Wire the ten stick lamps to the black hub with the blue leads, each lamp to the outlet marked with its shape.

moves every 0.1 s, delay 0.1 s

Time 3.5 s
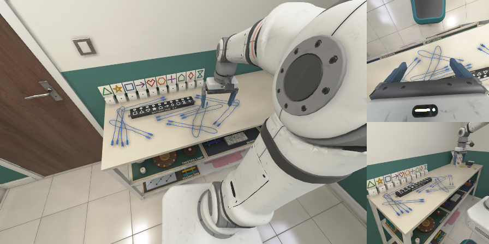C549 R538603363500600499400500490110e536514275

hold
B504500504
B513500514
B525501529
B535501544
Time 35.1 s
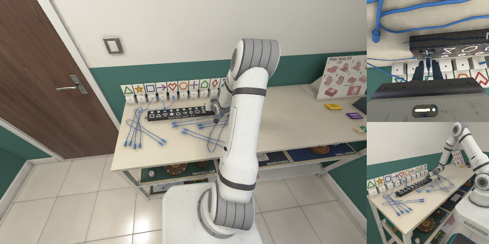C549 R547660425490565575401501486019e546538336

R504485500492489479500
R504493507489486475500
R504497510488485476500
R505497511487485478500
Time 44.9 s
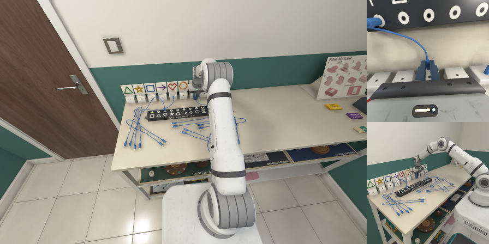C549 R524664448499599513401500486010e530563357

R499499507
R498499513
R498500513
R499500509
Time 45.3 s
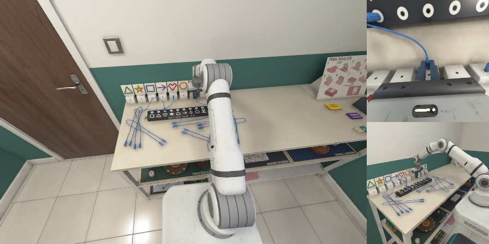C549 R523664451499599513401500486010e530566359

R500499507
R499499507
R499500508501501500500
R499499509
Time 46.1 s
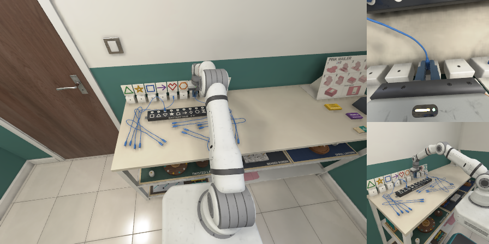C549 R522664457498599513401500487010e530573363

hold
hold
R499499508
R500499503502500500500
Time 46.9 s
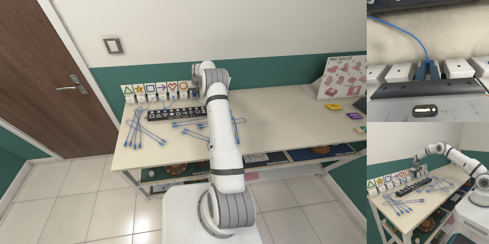C549 R523664456498599514401500487010e530571361

R501499497499500500510
R501499497499500499509
hold
hold
R500497500
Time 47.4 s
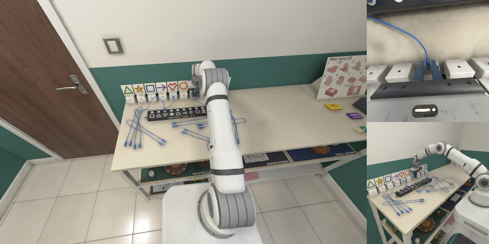C549 R523664456499599514401501487019e530571361

R500486499499502501500
R499472496498504502500
R498460490495511504500
R495456483491518506500
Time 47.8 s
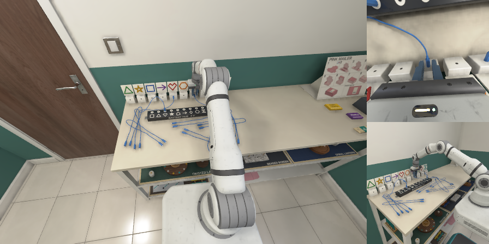C549 R522657455497599512400499490019e530567359

R490461473488523508500
R486470464488524509500
R482480455488524509500
R480486451488524508500
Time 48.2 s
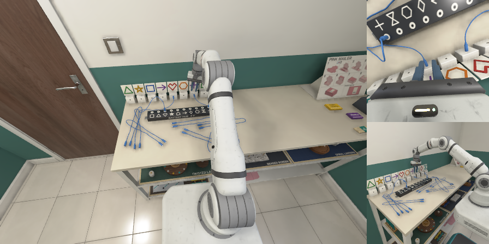C549 R519644445490599501402490518019e531560355

R479491448488523508500
R478495446488522508500
R478499445488522508500
R477502445489522508500
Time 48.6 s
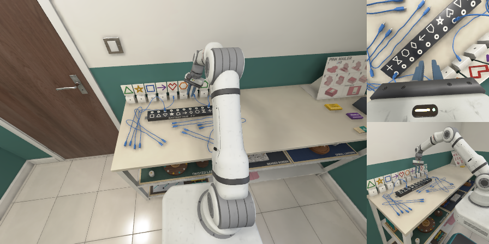C549 R510639422476596489417485554019e531544342

R478505447488522508500
R479508448488523508500
R480514453488524509500
R481521458488525509500
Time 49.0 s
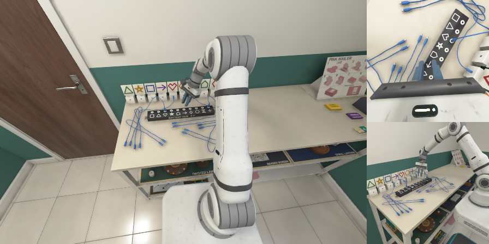C549 R501642401461591484440488579019e531535333

R485531468487525509500
R488539478488523508500
R492542488491518506500
R494538494494512504500
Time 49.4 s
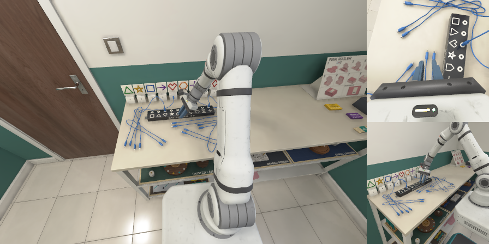C549 R495655389446583485470498596019e532538336

R497523498497506502500
R499509500
hold
hold
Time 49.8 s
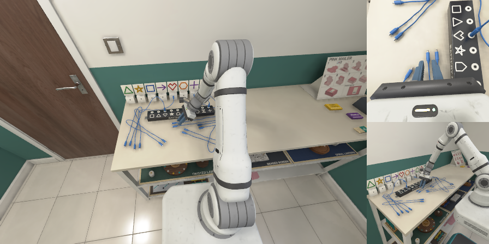C549 R494663389443581487478501598019e532541340

R500500500
R499500499
R492503498
R486506497
R485512497
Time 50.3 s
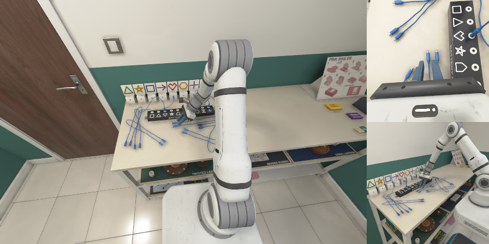C549 R492663388443581487478501598019e530541340

R489515497
R494515498
R498512499
R500509500
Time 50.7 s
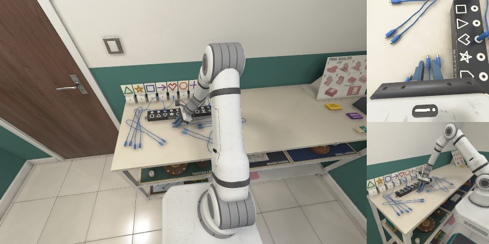C549 R488669387443581486478501598019e528544343

R500507500
R500504500
R500503500
hold
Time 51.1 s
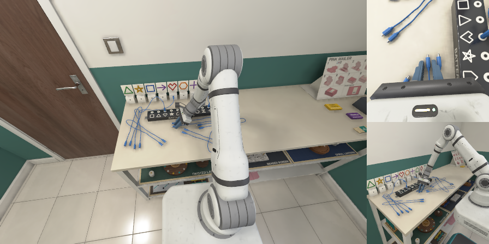C549 R488671387443581487478501598019e528545344

R500503500500500500481
hold
hold
hold
hold
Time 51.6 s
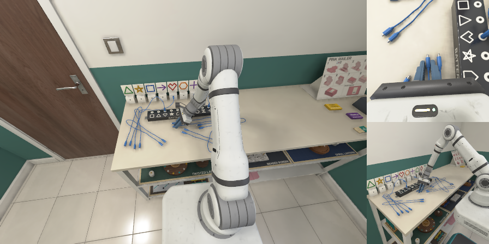C549 R488671387443581487478501598011e528545344

hold
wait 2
R499489501502500499500
R500473501505498498500
R501458501513493494500
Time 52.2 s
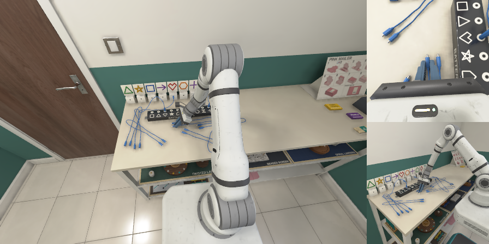C549 R489666387444582488477498597010e528542340

R504453502520489491500
R506456506525486488500
R510462510526485486500
R514469514527485485500
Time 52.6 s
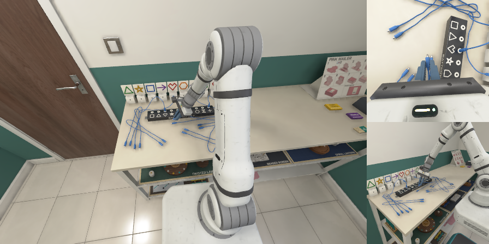C549 R490651389455589504461476589010e527531327

R518475517527485484500
R522481521526486483500
R525485525525486481500
R529490529524486481500
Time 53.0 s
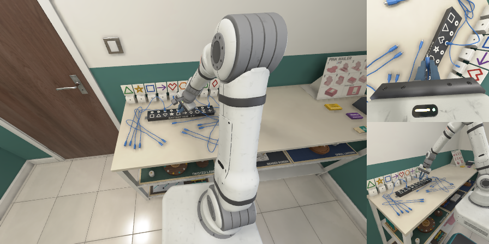C549 R499641398474591533434458563010e528523312

R531492531523486480500
R533496532522486480500
R533499532522485479500
R532503530521485480500
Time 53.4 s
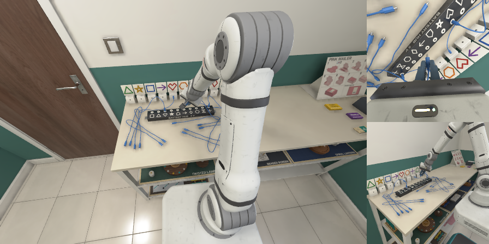C549 R512639411489582557413464534010e529523314

R531505528520484480500
R527510525518483480500
R523515522518481479500
R515525515515481482500
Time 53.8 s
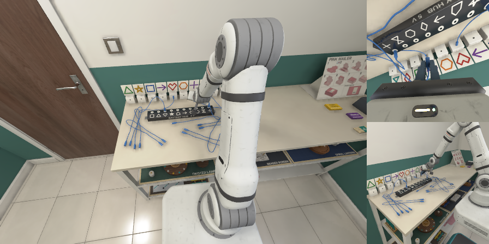C549 R522642421493567574401485504010e531528322

R509532508511483485500
R503529503506489491500
R501520500
R500510499
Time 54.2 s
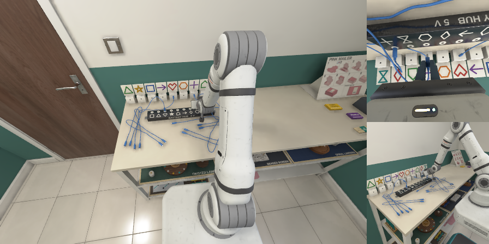C549 R524653423489560580401500486010e533535333

hold
hold
hold
R500504500
R500509501
